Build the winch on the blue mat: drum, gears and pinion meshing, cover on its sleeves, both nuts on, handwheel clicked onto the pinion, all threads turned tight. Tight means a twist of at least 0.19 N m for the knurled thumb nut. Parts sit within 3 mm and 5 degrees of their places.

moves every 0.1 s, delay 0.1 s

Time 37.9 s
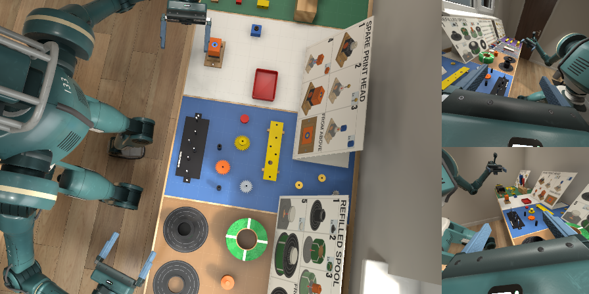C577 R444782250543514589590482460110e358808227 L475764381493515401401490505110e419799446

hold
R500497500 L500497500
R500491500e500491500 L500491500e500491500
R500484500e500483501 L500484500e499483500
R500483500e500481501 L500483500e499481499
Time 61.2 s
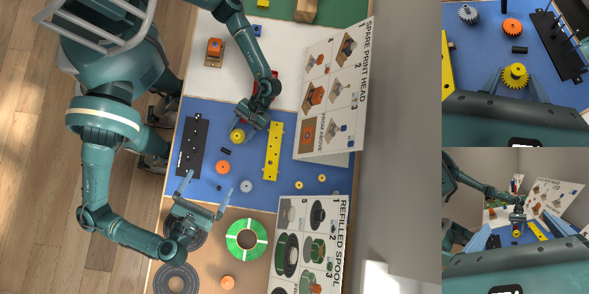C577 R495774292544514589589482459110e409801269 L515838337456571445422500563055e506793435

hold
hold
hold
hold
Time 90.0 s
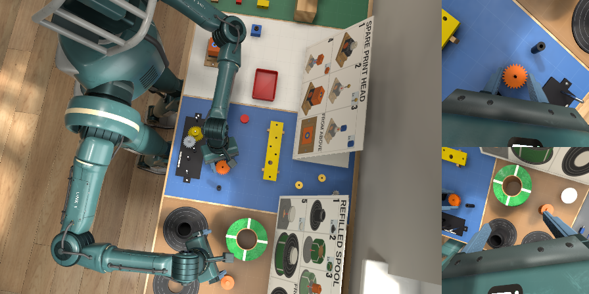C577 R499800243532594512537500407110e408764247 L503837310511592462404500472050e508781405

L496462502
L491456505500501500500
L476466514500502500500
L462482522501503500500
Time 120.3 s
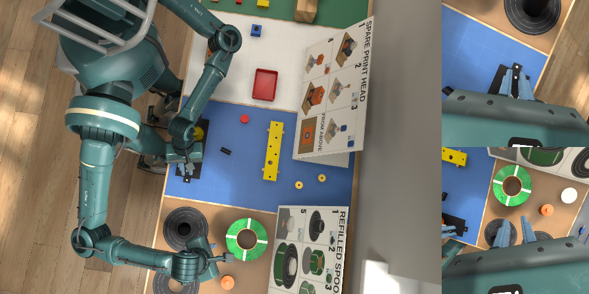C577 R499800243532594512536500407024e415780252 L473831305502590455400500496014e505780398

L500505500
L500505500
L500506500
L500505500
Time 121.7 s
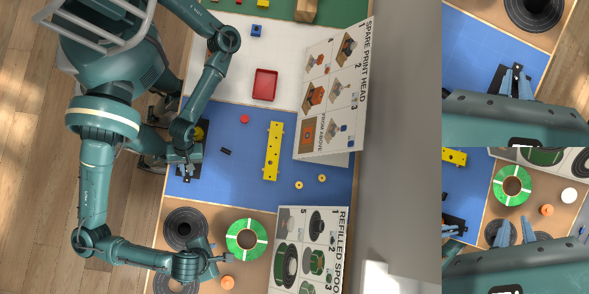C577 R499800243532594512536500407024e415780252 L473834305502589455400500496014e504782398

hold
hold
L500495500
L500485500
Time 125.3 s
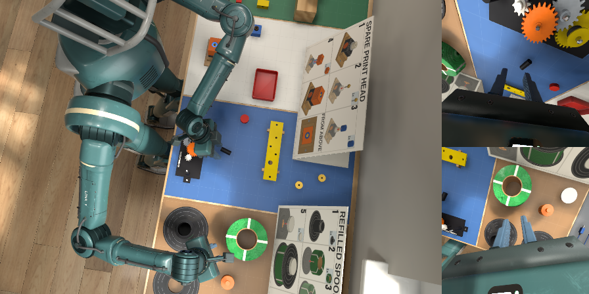C577 R499800243532594512536500407024e415780252 L500824322539590480514516598034e513745394

L509503505505515492500e503505506
L509505505505514492500e503507506
L508507504504512493500e502505504
L506509503503509495500e501505502
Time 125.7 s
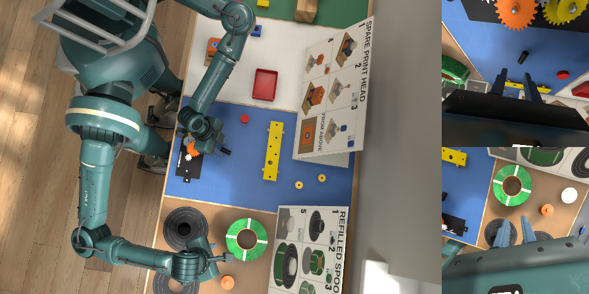C577 R499800243532594512536500407024e415780252 L504825324545587478536505593034e514746396

L503510502503506497500e501511503
L501507501e501511503
L501504500e501508503
Le500506501
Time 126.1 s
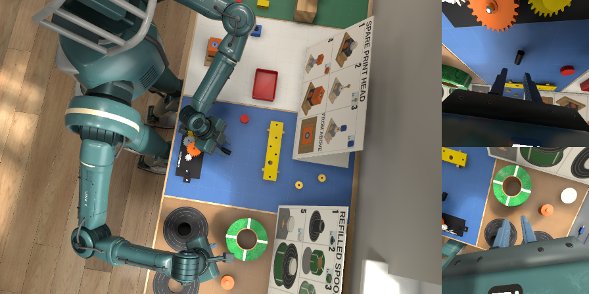C577 R499800243532594512536500407024e415780252 L506828325547585476546500589034e514749397

hold
hold
hold
hold
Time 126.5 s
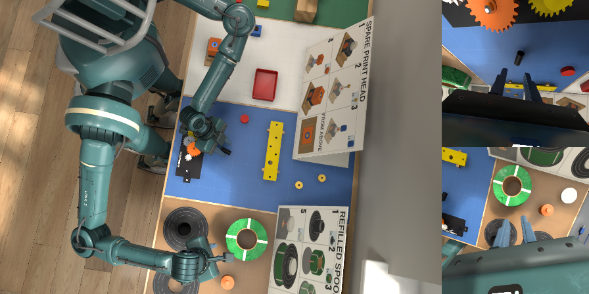C577 R499800243532594512536500407024e415780252 L506829324547585476545500589034e514751397

L498506502
L497513504
L498516503
L500515501
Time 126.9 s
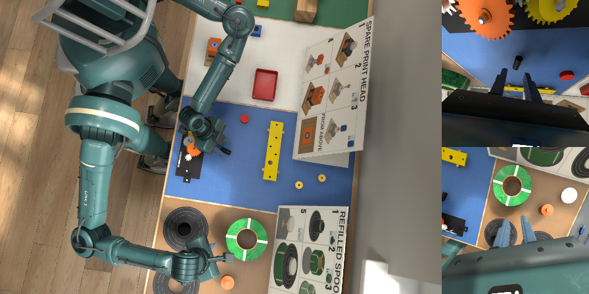C577 R499800243532594512536500407024e415780252 L505832325547585476545500589034e514752397

L500514501
L500512501e499513502
L500509500e499516504
L500505500e500513505
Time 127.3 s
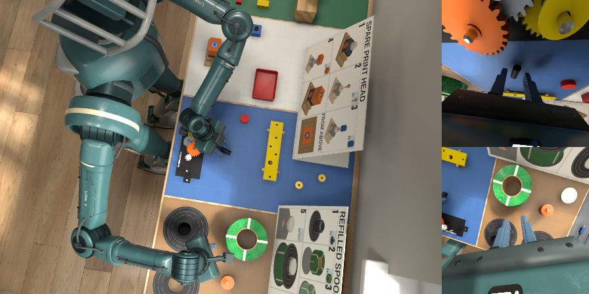C577 R499800243532594512536500407024e415780252 L505838326547585476545500589034e513757397

L500502500e500507503
hold
L500500500
L500500500500500500474
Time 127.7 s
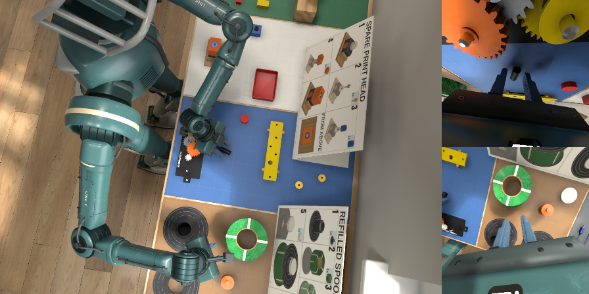C577 R499800243532594512536500407024e415780252 L505839326547585476545500589034e513760398

hold
hold
hold
hold
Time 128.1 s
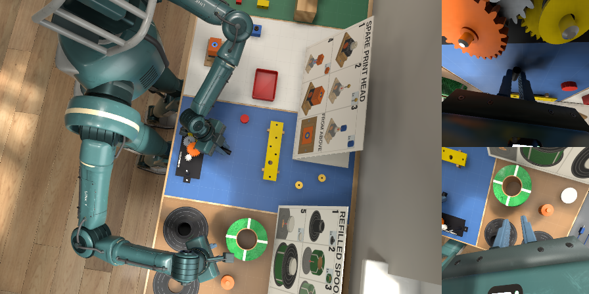C577 R499800243532594512536500407024e415780252 L505839326547585476545500589014e513760398

hold
L500500500500500500494
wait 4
L499492500499499501500
L499485500499498503500
L501486501498495508500
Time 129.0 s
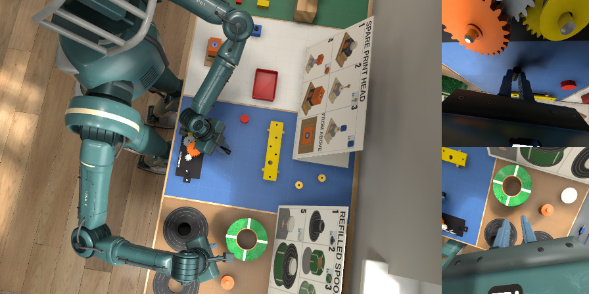C577 R499800243532594512536500407024e415780252 L505837325546585476545501589014e513760399

L501491501497492512500
L500495501496491513500
L500496501496490513500
L500497501496490514500
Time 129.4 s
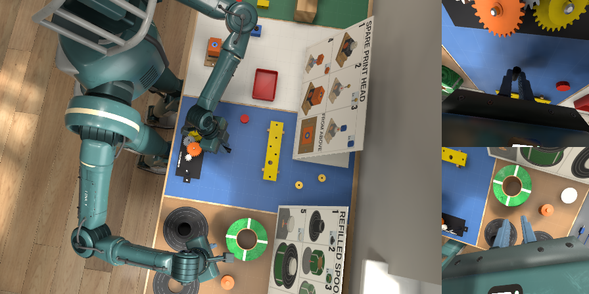C577 R499800243532594512536500407024e415780252 L505833326534591477533512594014e516759403

L500497501496491514500
L500498501497491514500
L500498500497491514500
L500498500496491514500
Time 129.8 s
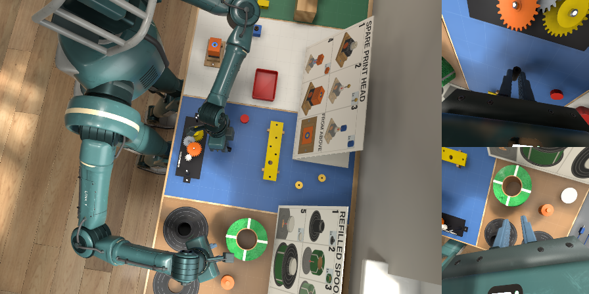C577 R499800243532594512536500407024e415780252 L505832326518595476516521596014e517761409

L500498501496490514500
L500498501496490514500
L500499500496490514500
L500499500496491514500
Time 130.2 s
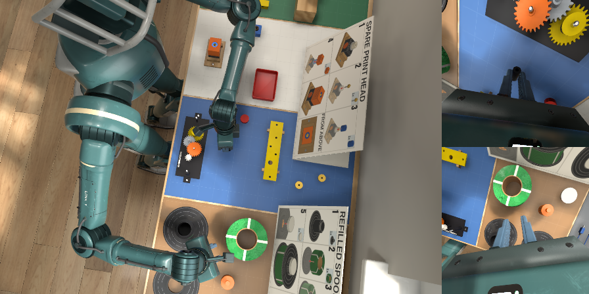C577 R499800243532594512536500407024e415780252 L505831326501596472496528596014e518765414

L500499500496491514500
L499500500496491514500
L499501501496490514500
L499501501497490513500
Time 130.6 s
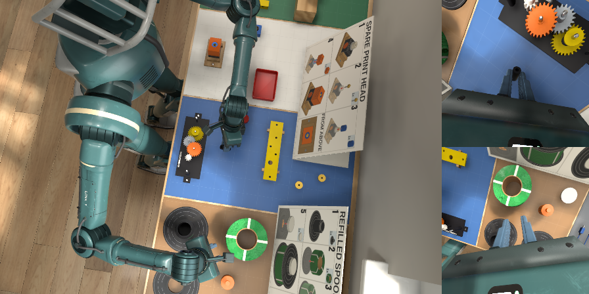C577 R499800243532594512536500407024e415780252 L505831326486593466477531592014e518769419

L499501500497491513500
L500501500496491514500
L500502500496490514500
L499503500496490514500
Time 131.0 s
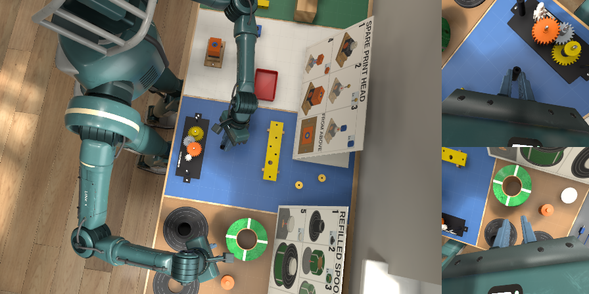C577 R499800243532594512536500407024e415780252 L504831327473587458458528586014e516775424

L500503500496491514500
L500503501496491514500
L500504501496490514500
L500504500496490513500
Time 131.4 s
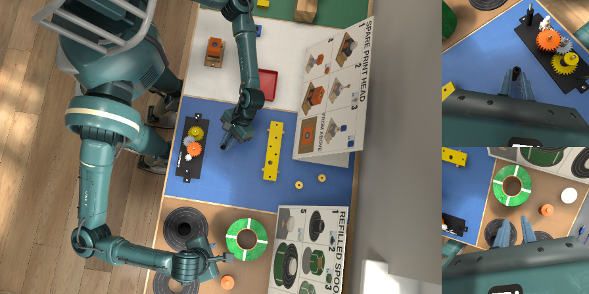C577 R499800243532594512536500407024e415780252 L504832327462577449441522577014e514781428

L499503500496491513500
L500503500496491514500
L500504501496491514500
L500504500497491514500
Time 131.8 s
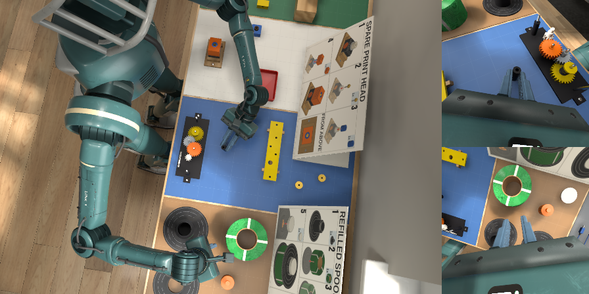C577 R499800243532594512536500407024e415780252 L504834327455565439427512567014e510787432

L501503500497491513500
L501503500497493510500
L501502501498495507500
L500501500499497504500
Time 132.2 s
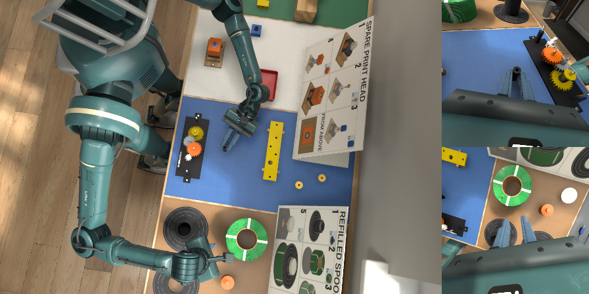C577 R499800243532594512536500407024e415780252 L504835327452555431418502558014e506792435

L500500500499498502500
hold
hold
hold
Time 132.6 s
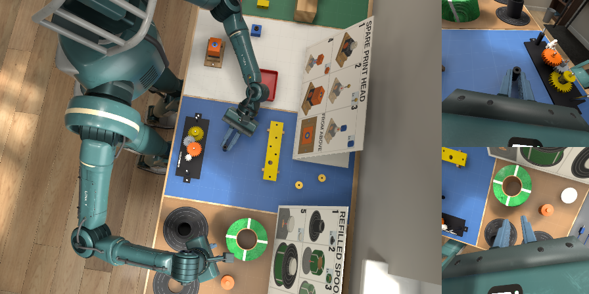C577 R499800243532594512536500407024e415780252 L504835327453553429417500556014e505794436

hold
L500502500
L500505500
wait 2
L500500500
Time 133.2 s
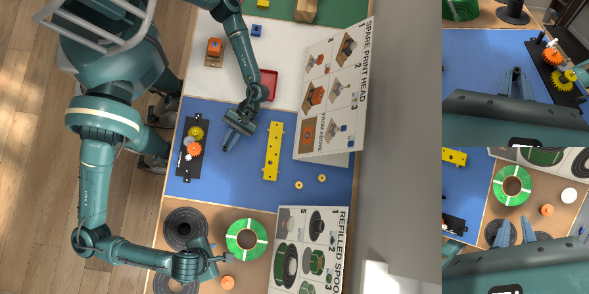C577 R499800243532594512536500407024e415780252 L504836327452552429417500556014e505794435

hold
hold
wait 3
L500500500500500500526
hold
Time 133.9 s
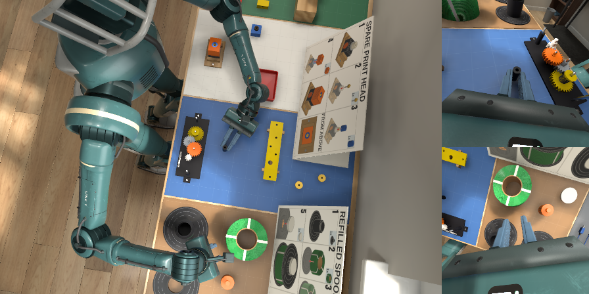C577 R499800243532594512536500407024e415780252 L504836327453553429417500556014e505794435

hold
hold
hold
hold
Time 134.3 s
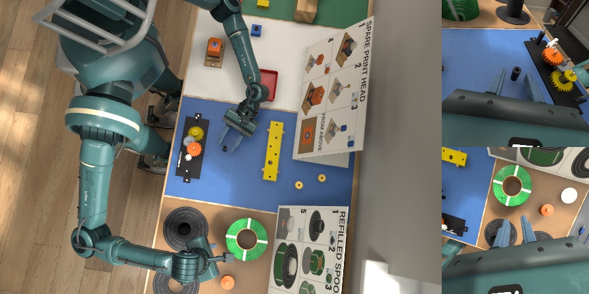C577 R499800243532594512536500407024e415780252 L504836327453553429417500556040e505794435

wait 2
L499500499503498499500
L499500498506495498500
L499499497509492497500
L500499497512490496500
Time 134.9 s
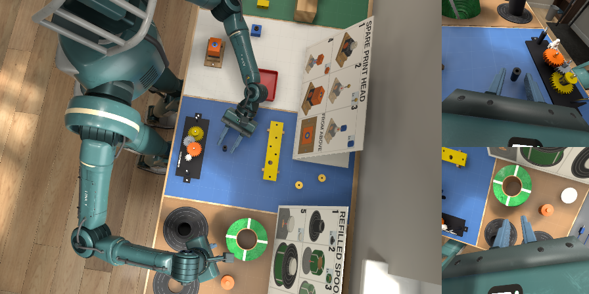C577 R499800243532594512536500407024e415780252 L504836326456556430415499553040e506793436

L499499498513489496500
L499499498513489496500
L499499499513489496500
L500499499513489496500
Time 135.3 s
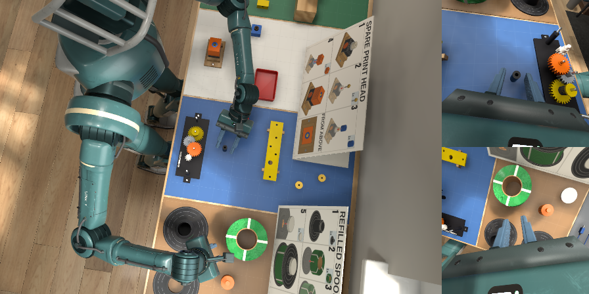C577 R499800243532594512536500407024e415780252 L504836325470571436408496539040e511785435

L500499499514489496500
L500500499514488496500
L499500500513488496500
L499500501512489496500
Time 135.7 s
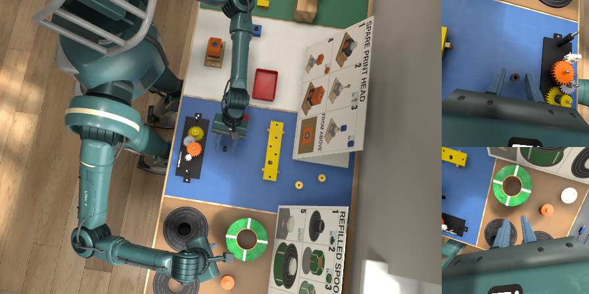C577 R499800243532594512536500407024e415780252 L504836325485584448402496522040e515779429

L501499501510491496500
L501500500508494497500
L500500500505497499500
L500500501502498500500
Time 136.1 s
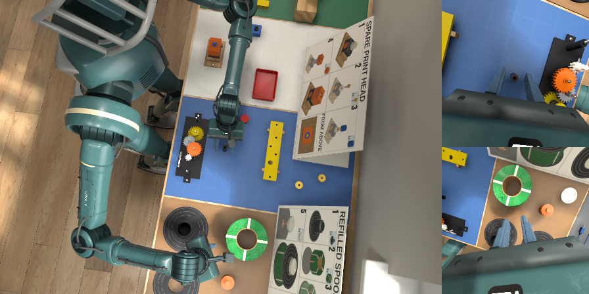C577 R499800243532594512536500407024e415780252 L504835325496591460400500509040e516775422

hold
hold
hold
L499500499500500500468
hold
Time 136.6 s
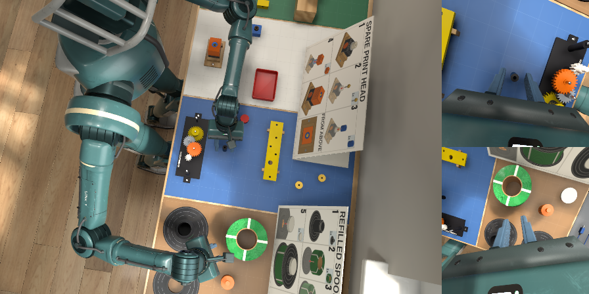C577 R499800243532594512536500407024e415780252 L504835326497592461400500507040e516775421

L500500500
hold
hold
hold
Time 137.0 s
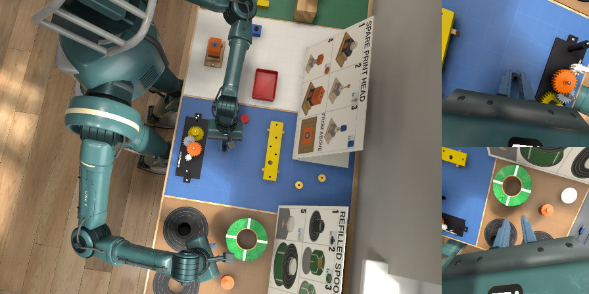C577 R499800243532594512536500407024e415780252 L504835325497592461400500507015e516775421

hold
hold
L500490500
L500477500
L500463500
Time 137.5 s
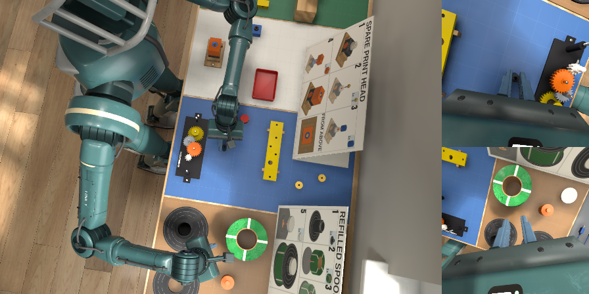C577 R499800243532594512536500407024e415780252 L504832325497592461400500507015e516775421

L497456502
L487466514501497500500
L475482528501493500500
L469493537500490500500
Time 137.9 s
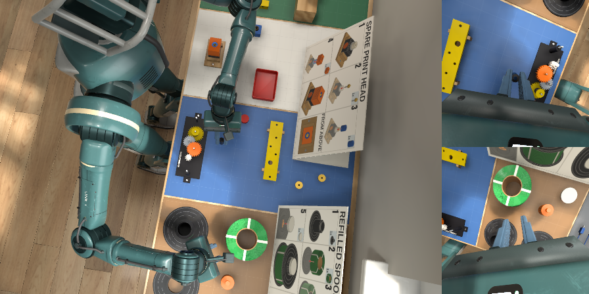C577 R499800243532594512536500407024e415780252 L500818330499592462400500503015e519767423

L467499539500490500500
L467501538500490500500
L468502537501490500500
L475505529501492501500
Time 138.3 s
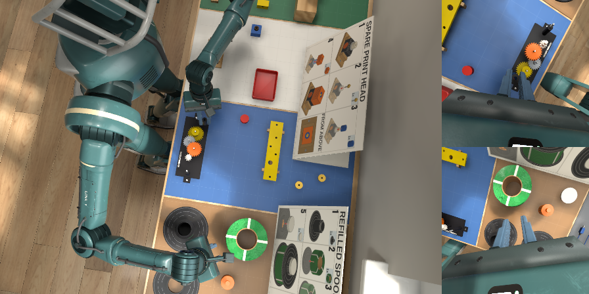C577 R499800243532594512536500407024e415780252 L486816346505592461401500488015e519769433

L483508519501495501500
L491507509
L497506503500499500500
hold
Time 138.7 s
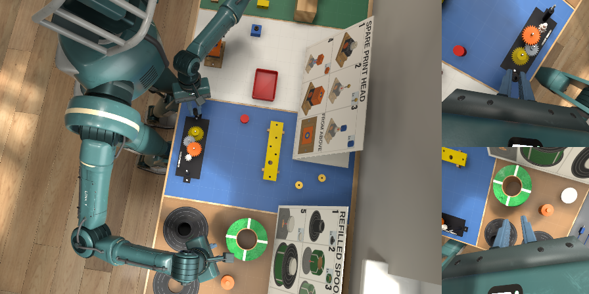C577 R499800243532594512536500407024e415780252 L480819353507592462402500482015e518773437

hold
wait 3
L501500499
L501501497
L501502495
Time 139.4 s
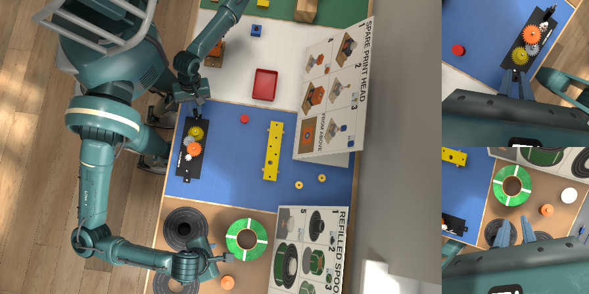C577 R499800243532594512536500407024e415780252 L480819353507592462402500482015e517773437

L501502495
L501501495
L501502496
L501504498
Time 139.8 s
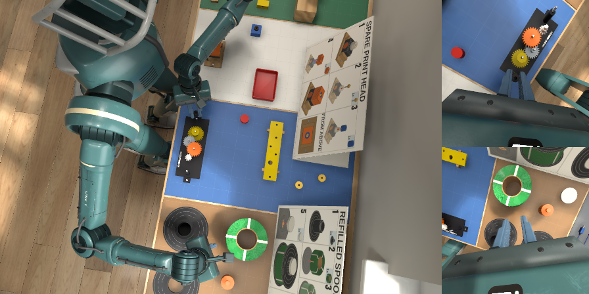C577 R499800243532594512536500407024e415780252 L481820351507592462402500482015e517774435

L500506500
L500506500
L500507500
L500506500
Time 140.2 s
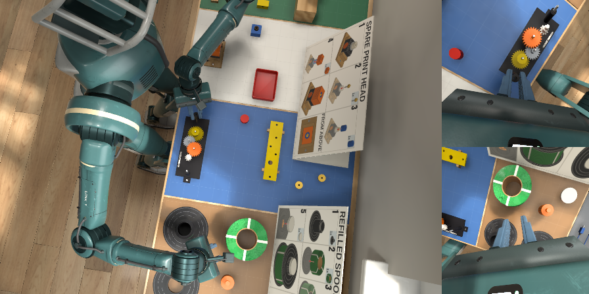C577 R499800243532594512536500407024e415780252 L481822350507592462402500482015e517775435

L500506500
L500506500
L500506500
L500506500
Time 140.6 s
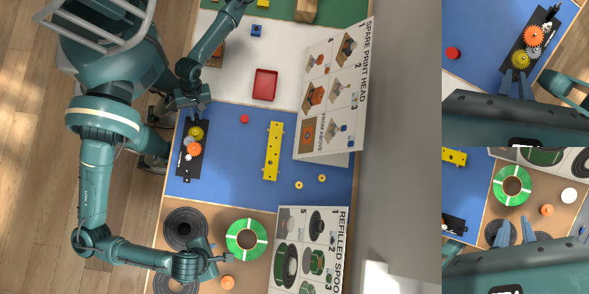C577 R499800243532594512536500407024e415780252 L481825350507592462402500482015e516776436

L500506500
L500506501
L500506501
L500506500
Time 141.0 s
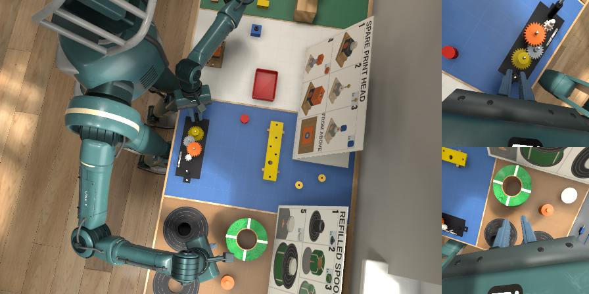C577 R499800243532594512536500407024e415780252 L481827350507592462402500482015e516777436

L501506500
L501505500
L500505501
L500506501
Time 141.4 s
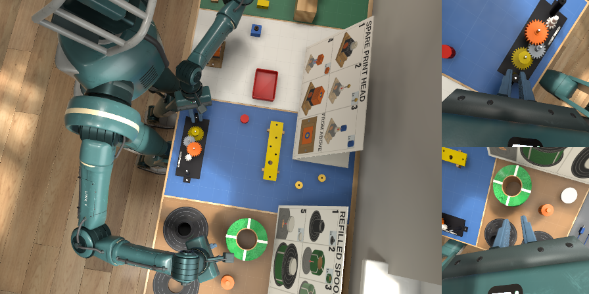C577 R499800243532594512536500407024e415780252 L481830350506592462402499482015e515779437

L500507501
L500507501
L501506501
L501506501
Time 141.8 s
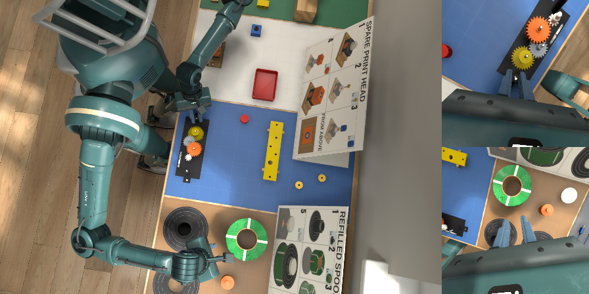C577 R499800243532594512536500407024e415780252 L481832350507592461402500482015e514780437

L501506501
L501505501
hold
L500500500500500500500
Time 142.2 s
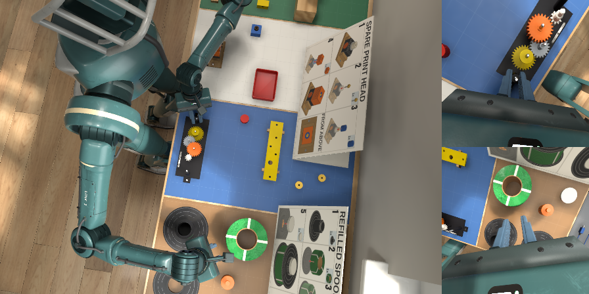C577 R499800243532594512536500407024e415780252 L481834350507592461402500482015e514781437

hold
hold
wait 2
L500500500500500500511
hold
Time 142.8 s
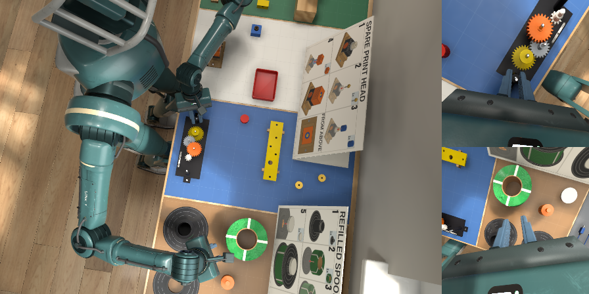C577 R499800243532594512536500407024e415780252 L481834350507592461402500482015e514781437

hold
hold
hold
L500493500
L500483500500500500536
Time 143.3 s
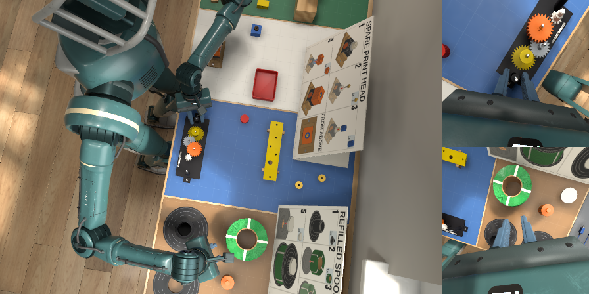C577 R499800243532594512536500407024e415780252 L481833350507592461402499482026e514781437

L503472499
L507465498500501500500
L520472494500503500500
L537488490500506500500
